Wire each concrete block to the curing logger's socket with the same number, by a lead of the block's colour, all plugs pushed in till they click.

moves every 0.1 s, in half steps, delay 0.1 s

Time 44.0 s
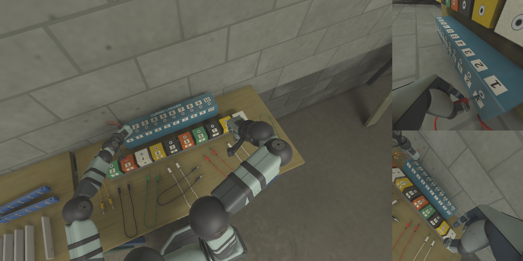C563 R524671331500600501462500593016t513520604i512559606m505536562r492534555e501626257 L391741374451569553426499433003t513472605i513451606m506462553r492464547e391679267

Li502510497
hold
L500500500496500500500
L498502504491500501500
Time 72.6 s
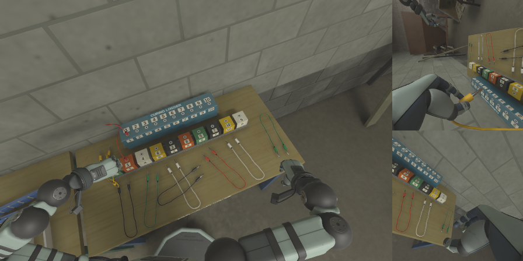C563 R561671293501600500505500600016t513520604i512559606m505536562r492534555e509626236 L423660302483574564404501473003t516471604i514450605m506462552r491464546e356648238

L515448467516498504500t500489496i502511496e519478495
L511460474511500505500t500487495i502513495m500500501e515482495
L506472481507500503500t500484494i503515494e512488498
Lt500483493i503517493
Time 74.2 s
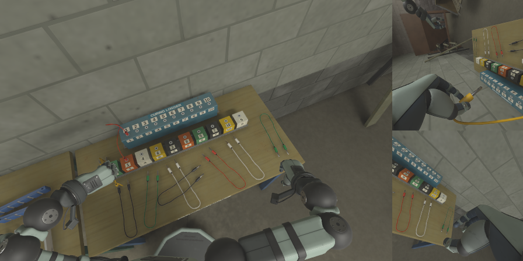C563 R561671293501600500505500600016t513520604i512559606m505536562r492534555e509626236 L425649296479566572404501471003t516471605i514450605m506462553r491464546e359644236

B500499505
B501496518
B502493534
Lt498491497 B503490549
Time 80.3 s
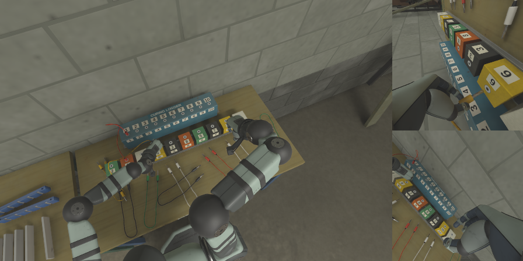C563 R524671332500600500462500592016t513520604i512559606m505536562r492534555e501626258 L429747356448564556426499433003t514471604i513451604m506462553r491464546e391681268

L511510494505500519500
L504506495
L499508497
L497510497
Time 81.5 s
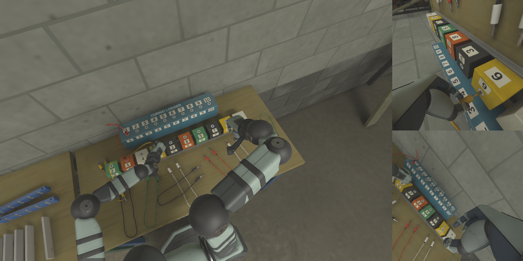C563 R524671332500600500462500592016t513520604i512559606m505536562r492534555e501626258 L431751355443558558426494433003t514471604i513450604m506462553r491464546e394683270

L498502499497500501500
L499508497t501492498
L501512498
L499514497
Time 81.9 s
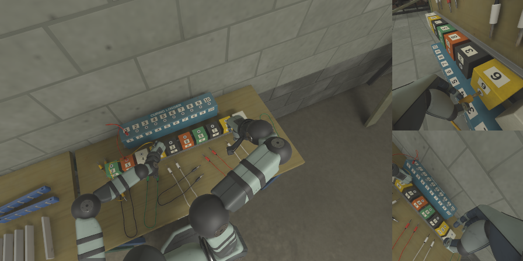C563 R524671332500600500462500592016t513520604i512559606m505536562r492534555e501626258 L430752355442559557426493433003t514471604i513451604m506462553r491464546e395684270

L500514496t501491497
L498516495t503489497i502510497
L497514497t503487496i502512496e497514501
L497510497t503485495i502514495e497512501
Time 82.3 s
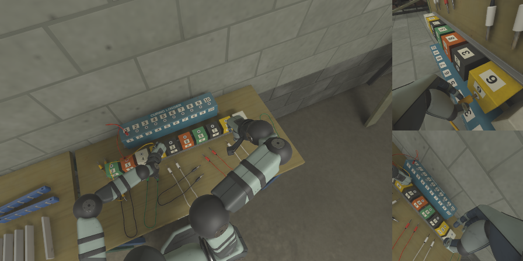C563 R524671332500600501462500592016t513520604i512559606m505536562r492534555e501626258 L431754355442558557426493433002t513471604i513451605m506462553r491464546e395685270

Lt504484494i503516493e497510501
Lt504482493i503517492
hold
Lt503486495i502513495
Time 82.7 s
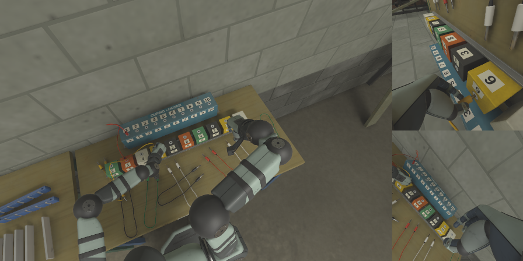C563 R524671332500600501462500592016t513520604i512559606m505536562r492534555e501626258 L431755355442558557426494433001t513470604i513451604m506462553r491464546e395686270

L499502497t501495499i501504499
L499498497t500501500i500499500
L499496497
L496494498501500498500t500501500i500499500
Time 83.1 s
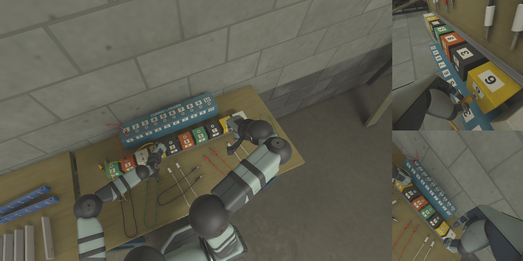C563 R524671332500600500462500592016t513520604i512559606m505536562r492534555e501626258 L431754355442559557426493433004t513472604i513450605m506462553r491464546e395685270

L495478502500500489500i500499500
L491466507499500482500t500497499m499502509r501502509
L491472505500500485500t500491498i501505499m500502508r501502507
Lt500490497i501508498m500501503r500501503
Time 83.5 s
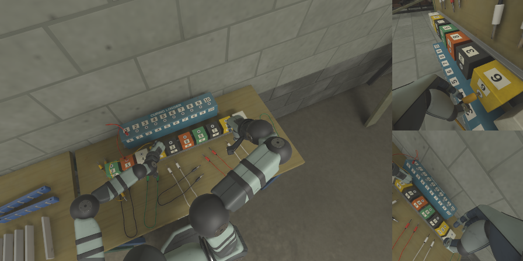C563 R524671332500600500462500592016t513520604i512559606m505536562r492534555e501626258 L430750357447563557426499433003t513472604i513448605m505463557r491466550e391683269

L499500497t501490497i501509497m500500497r500500498
Lt500494498i500505498m500500497
L501500498m500500497r500500498
Lm500500497r500500498
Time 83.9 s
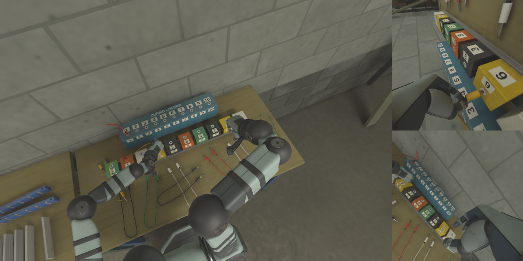C563 R524671332500600501462500592016t513520604i512559606m505536562r492534555e501626258 L429750357448564557426500433000t513467603i514453604m505464557r492466550e391683269

hold
L499502497r500499498
L501510498m500499499
L502518496t501494498i501505498m500499499
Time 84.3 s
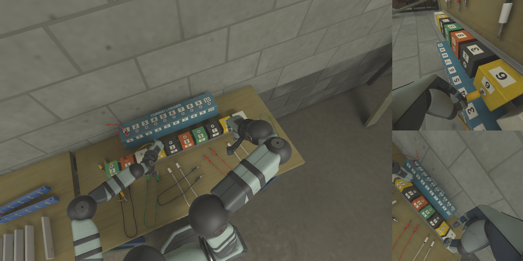C563 R524671332500600501462500592016t513520604i512559606m505536562r492534555e501626258 L430751357448564557426500433000t512467603i514453604m506463554r492465548e391684269

L502524494t502492497i501507498r500499499
L503530493t503490497i501509497
L504536491t504488496i502511496
L504542491t505485494i503514494
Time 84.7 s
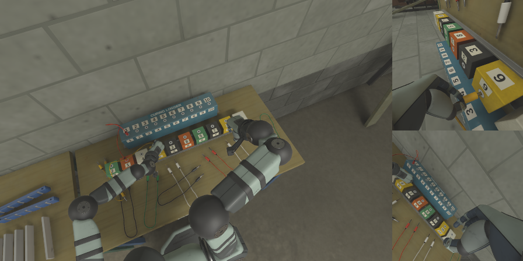C563 R524671332500600501462499592016t513520604i512559606m505536562r492534555e501626258 L430752356448563558426501432000t509467603i514453604m506463553r492464547e392686269

L503538493t505483493i503516493
L505532489
L505534487
L505534489493502501500
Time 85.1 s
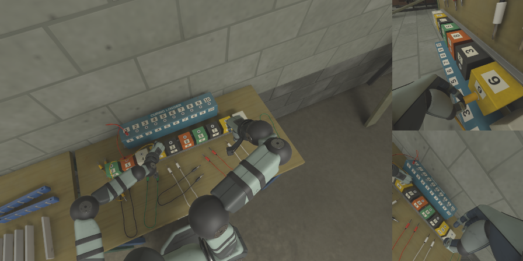C563 R524671332500600501462499592016t513520604i512559606m505536562r492534555e501626258 L430754356448563558427503432000t509467603i515453604m506463553r492464547e392687269

L503524493
L500514496e498508499
L499502497
L498494499
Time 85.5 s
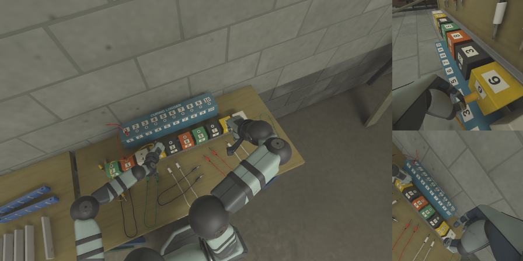C563 R524671332500600501462500592016t513520604i512559606m505536562r492534555e501626258 L430754357448564557426501432000t510467603i515454603m506463553r492464547e392686269

L499494497
hold
Lt503488496i500508497m500499499
Lt503486495i500510496
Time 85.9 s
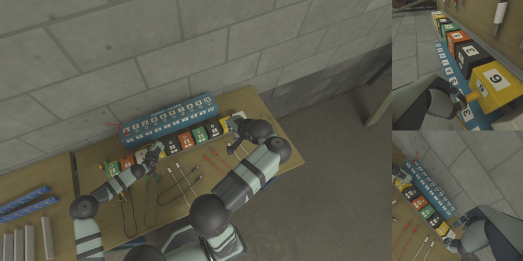C563 R524671332500600500462500592016t513520604i512559606m505536562r492534555e501626258 L430754357448564557426500433000t511467603i516455603m506463553r492464547e392686269

Lt503485494i500511495
Lt502492497i500506498m500501502r500500502
L501494498t502505500i500495501m500502506r500502505
L502496496t501513501i499488502m500503507r500502507
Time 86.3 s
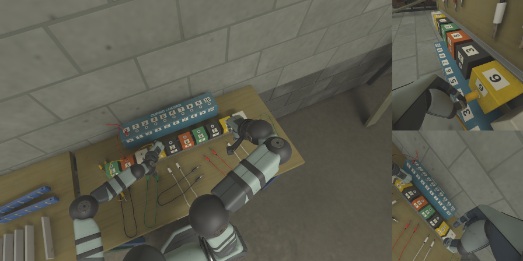C563 R524671332500600500462500592016t513520604i512559606m505536562r492534555e501626258 L429754357448564557426500433000t511466603i514454604m506462553r492464548e392685269

Lt501514501i499486501m500501507r500501505
L499500497t500512501i499490501r500500504
L497498497t500505500i499496500m500499503
L498486488
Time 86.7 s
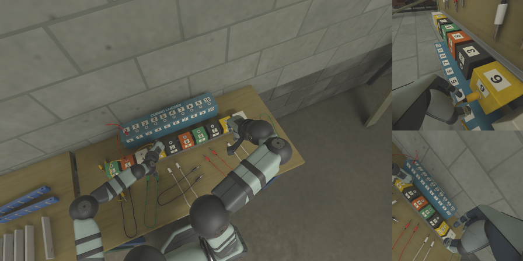C563 R524671332500600501462500592016t513520604i512559606m505536562r492534555e501626258 L430753357448564557426500433015t513480604i513441605m506464561r492466554e392685269

L498468478
L488456467
L476454458501498498500e459470474
L465456453497492490500e448476468
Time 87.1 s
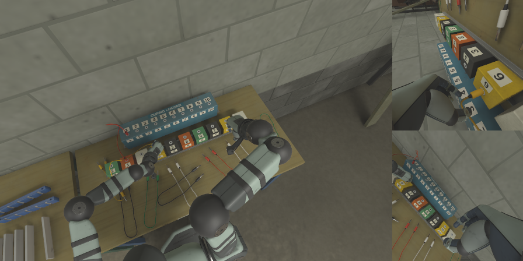C563 R524671332500600500462500592016t513520604i512559606m505536562r492534555e501626258 L427746351448564557426500432016t513480604i512441605m506464562r492466555e386679266

L459458453498486480500
L455462456496482472500
L453464457495480470500
L450466458495478470500
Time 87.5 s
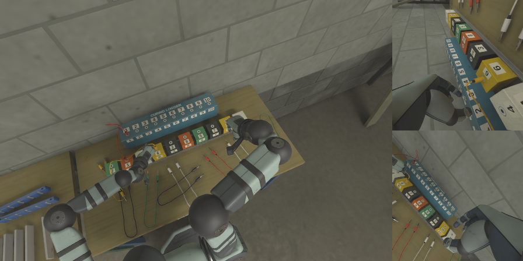C563 R524671332500600500462500592016t513520604i512559606m505536562r492534555e501626258 L420739343453573550434509425016t513480604i512441605m506464562r492466555e375675257

L448468457496478468500
L448470457494478467500e449500451
L446470457494478467500e451502450
L446472458495478470500e453502446
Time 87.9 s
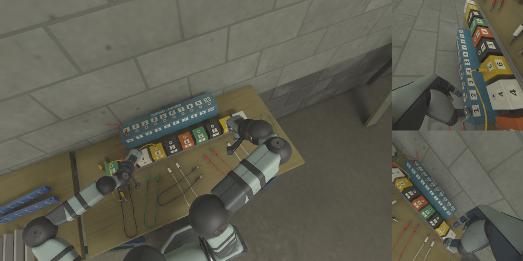C563 R524671332500600500462500592016t513520604i512559606m505536562r492534555e501626258 L409733334465584540451520415016t513480604i512441605m506464562r492466555e364674247

L446472458495478470500
L446474458496478468500
L446474458496478468500
L444476458496478468500
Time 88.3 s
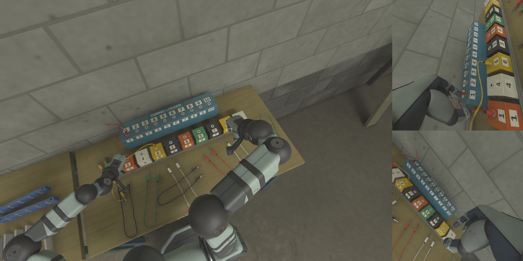C563 R524671332500600500462500592016t513520604i512559606m505536562r492534555e501626258 L398727325479592533471526408016t513480604i512441605m506464562r492466555e355674234

L446476458495478470500
L446478458493478469500
L443476459494478467500
L443478459496478468500
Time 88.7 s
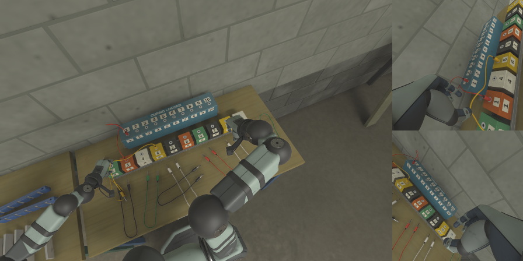C563 R524671332500600501462500592016t513520604i512559606m505536562r492534555e501626258 L387723316496596527492527404016t513480604i512441605m506464562r492466555e349676220

L441478459496478468500e480522438
L441478459496480468500e483526441
L443480459495480470500
L443480459495478470500
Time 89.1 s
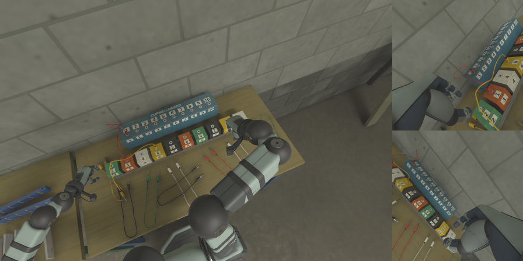C563 R523671332500600501462500592016t513520604i512559606m505536562r492534555e501626258 L375718308515596525514523404016t513480604i512441605m506464562r492466555e345680207

L446480458496478468500
L446482458496478468500
L443482459495478470500
L446482463493478469500
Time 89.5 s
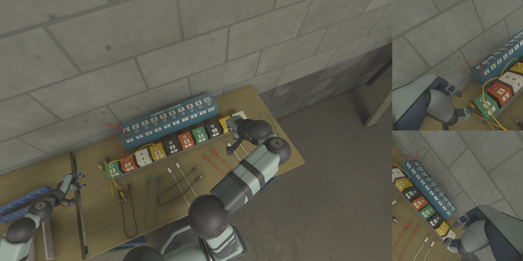C563 R523671332500600501462500592016t513520604i512559606m505536562r492534555e501626258 L362714298534590526536513408016t513480604i512441605m506464562r492466555e344684196

L455486468493480469500
L467490476496482472500
L477492482498484480500
L487496488498490488500
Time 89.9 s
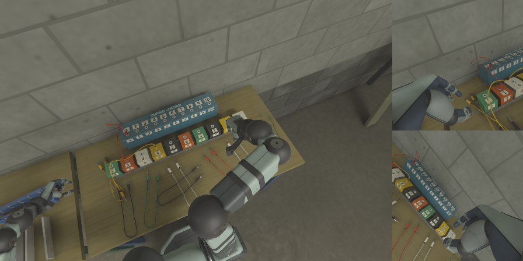C563 R523671332500600501462500592016t513520604i512559606m505536562r492534555e501626258 L354712293547583529549502413016t513480604i512441605m506464562r492466555e345686191

hold
hold
hold
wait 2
L506498500
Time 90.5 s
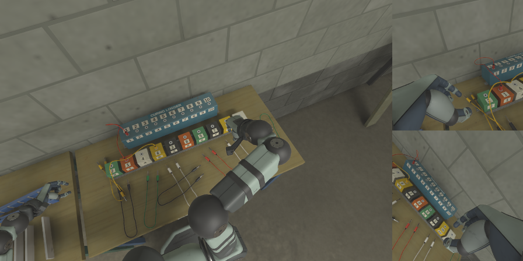C563 R523671332500600501462500592016t513520604i512559606m505536562r492534555e501626258 L353712293549582529551500414016t513480604i512441605m506464562r492466555e345686191

hold
hold
hold
B500503500
B500512500
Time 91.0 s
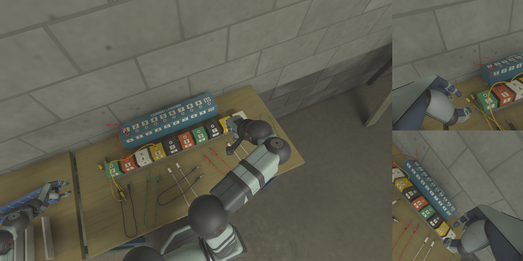C563 R523671332500600501462500592016t513520604i512559606m505536562r492534555e500626258 L354712293549582529551500414016t513480604i512441605m506464562r492466555e344686191

B500527500
B500540500
B500546500
B501544500
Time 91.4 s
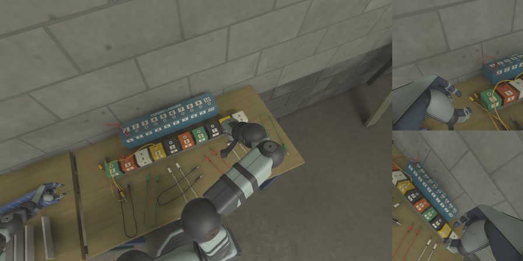C563 R513671328500600500462500592016t513520604i512559606m505536562r492534555e487626252 L344711289549582529551500414016t513480604i512441605m506464562r492466555e331686185

B501534500
B500520500
hold
hold
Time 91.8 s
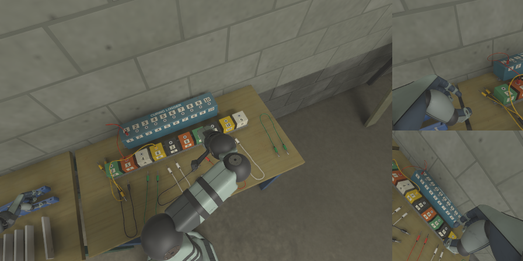C563 R500671322501600501462500592016t513520604i512559606m505536562r492534555e478626249 L330712283549582529551500414016t513480604i512441605m506464562r492466555e322685182

L509496499
hold
hold
hold
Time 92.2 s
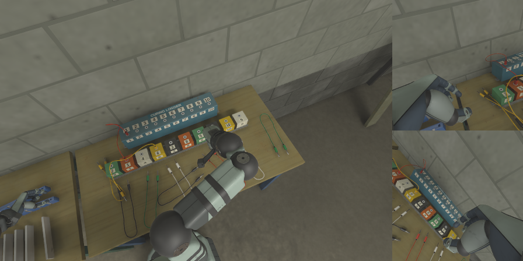C563 R502671323500600500462500592016t513520604i512559606m505536562r492534555e478626249 L332711284549582529551500414016t513480604i512441605m506464562r492466555e322686182

hold
hold
hold
hold
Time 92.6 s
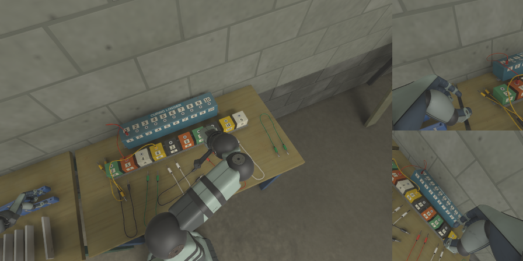C563 R501671323500600501462500592016t513520604i512559606m505536562r492534555e478626249 L331712284549582529551500414016t513480604i512441605m506464562r492466555e322686182

L516500504500512500500
L534504512501524498500
L551514519499530497500
L560522522499534497500
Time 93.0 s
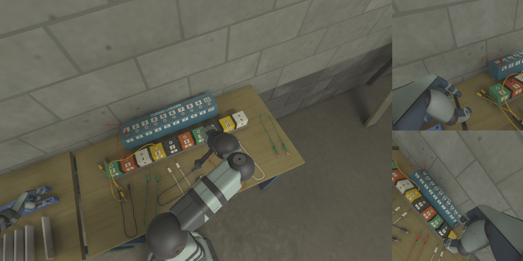C563 R501671323500600501462500592016t513520604i512559606m505536562r492534555e478626249 L337713286554582522539499408016t513480604i512441605m506464562r492466555e322685185

L564528524499536497500
L562534523500536496500
L560536522500536496500
L560534522502536496500
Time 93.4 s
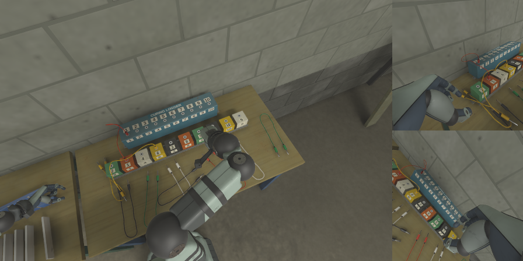C563 R501671323500600501462500592016t513520604i512559606m505536562r492534555e478626249 L350720290560580506513498401016t513480604i512441605m506464562r492466555e322684194

L561536521501536498500
L561538521499536497500
L558540522499534497500
L558542522500536496500
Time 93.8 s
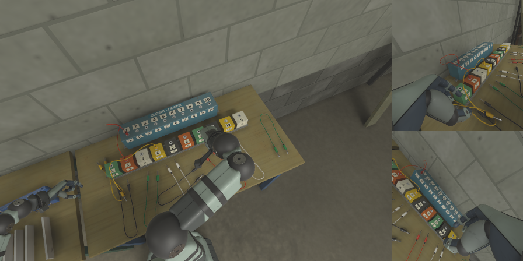C563 R501671323500600501462500592016t513520604i512559606m505536562r492534555e478626249 L363729295561579490487497401016t513480604i512441605m506464562r492466555e323684206

L556542521502536496500
L556544521502536496500e522520574
L554546520499534497500
L553548519499534497500
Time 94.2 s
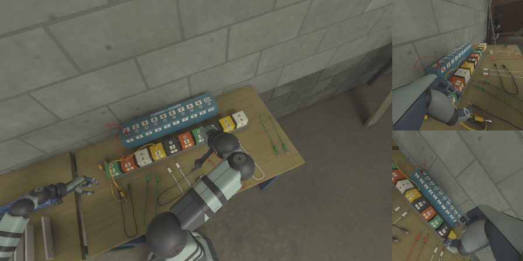C563 R501671323500600501462500592016t513520604i512559606m505536562r492534555e478626249 L374738299559577474461498408016t513480604i512441605m506464562r492466555e327687221

L551552517499536497500
L548554515500536496500
L540556514502536496500
L532554511501534498500
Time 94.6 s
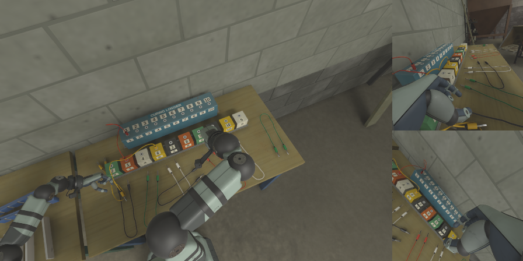C563 R501671323500600501462500592016t513520604i512559606m505536562r492534555e478626249 L383748302553575460441499419016t513480604i512441605m506464562r492466555e336691236

L522548505499530497500
L510534502501524498500
L504518500500514500500
hold
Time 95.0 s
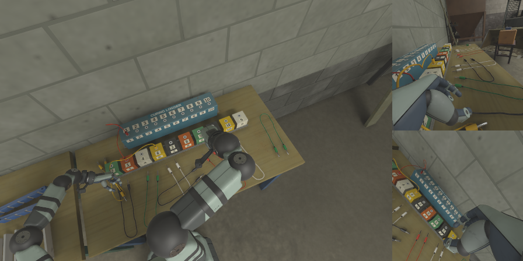C563 R501671323500600500462500592016t513520604i512559606m505536562r492534555e478626248 L386758303545574450426500433016t513480604i512441605m506464562r492466555e345693246

L500500496500500500500
hold
L499502497
L496516494500502500500
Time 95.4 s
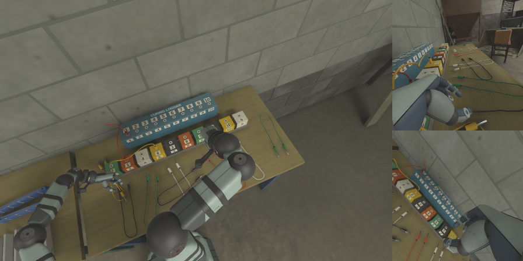C563 R501671323500600501462500592016t513520604i512559606m505536562r492534555e478626249 L386758303544574450425500434016t513480604i512441605m506464562r492466555e345694246

L492534488
L491544485500504500500
L492546488500506500500
L495546491500506500500
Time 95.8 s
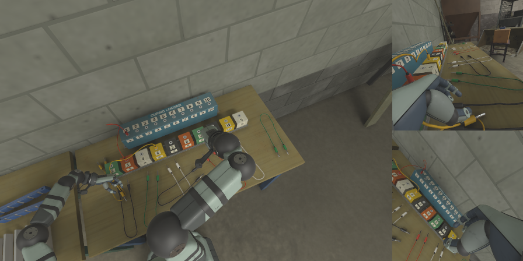C563 R501671323500600501462500592016t513520604i512559606m505536562r492534555e478626249 L385765301543574449424500436016t513480604i512441605m506464562r492466555e346698247

L497546492502506501500
L499542493502506501500
L500538494500506500500
L502528496
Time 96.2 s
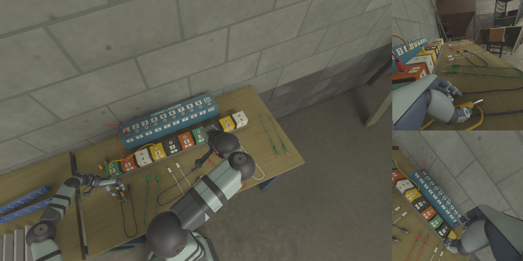C563 R501671323500600501462500592016t513520604i512559606m505536562r492534555e478626249 L384775300541574447421500439016t513480604i512441605m506464562r492466555e350704250

L502520496500502500500
hold
hold
hold
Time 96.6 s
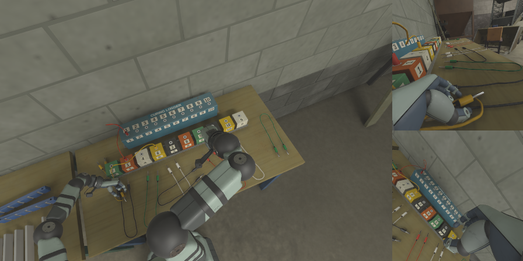C563 R501671323500600501462500592016t513520604i512559606m505536562r492534555e478626249 L384778299540574446420500440015t513480604i512441605m506464562r492466555e351706250

Lt499500501r500501501
L502500496
L502504496
L502506496
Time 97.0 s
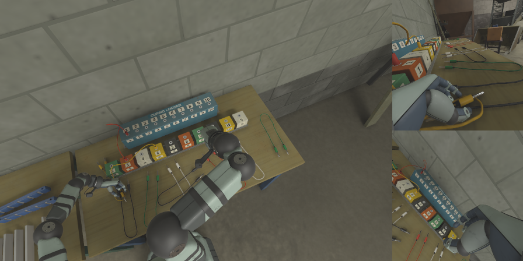C563 R501671323500600501462500592016t513520604i512559606m505536562r492534555e478626249 L384778299540574446420500440015t513480605i512441605m506464562r492467556e351706250

hold
Lt498500500
hold
Lt497500500
Lt498496500i500502500
L502506496t498494500i500505500
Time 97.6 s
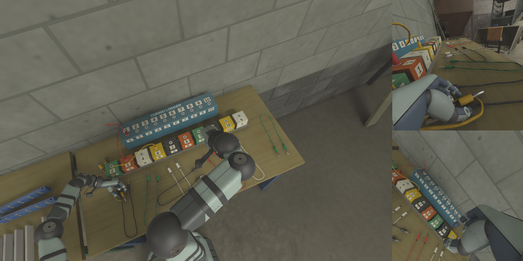C563 R501671323500600501462500592016t513520604i512559606m505536562r492534555e478626249 L384778300540574446420500440015t514480605i513441605m506464562r492467556e352706251

hold
Lt498493499i500505500
L500504496t498493499i500506500
Lt498493499i500506500
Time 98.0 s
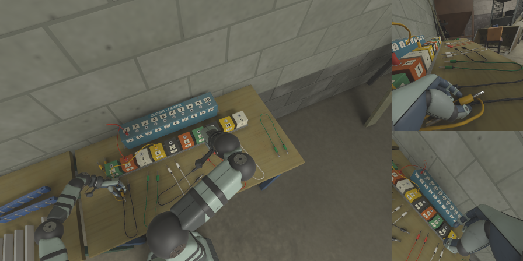C563 R501671323500600501462500592016t513520604i512559606m505536562r492534555e478626249 L384778300540574446420500440009t514476605i513443606m506464562r492467556e352706251

Li501507499
L500504494t499494499i501509499
Li501510499
Li500508498r500499499
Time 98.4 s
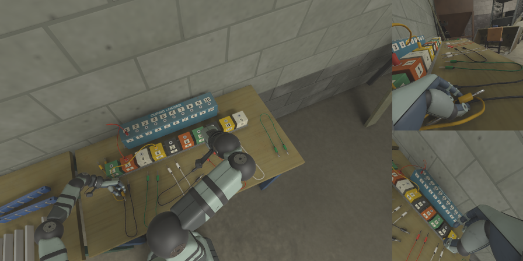C563 R501671323500600500462500592016t513520604i512559606m505536562r492534555e478626249 L384778300540574446420500440005t514472605i513445607m506464562r492467556e352706251

Lt500489496i502514495m500500498r500500498
Lt501482494i503520493m500500497r500500497
hold
Lm500500497r500500497
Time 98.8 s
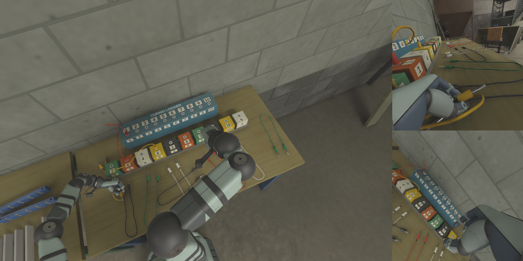C563 R501671323500600501462500592016t513520604i512559606m505536562r492534555e478626249 L384779299540574446420500440000t514467604i514454604m506463560r492467554e351706250

Lm500500497
Lr500500498
Lt500486495m500500497r500500498
Lr500500498
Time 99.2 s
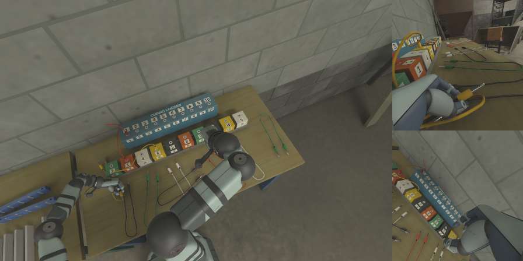C563 R501671323500600501462500592016t513520604i512559606m505536562r492534555e478626249 L384779299540574446420500440000t514467604i514454605m506463556r492467551e351706250

Lt499492497i501507497m499500500r500500499
L502500496t499503499i500497499m500499503r500500503
Lt498512500i498488500m500500504r500500505
L499500497t498514501i498486501m500500502
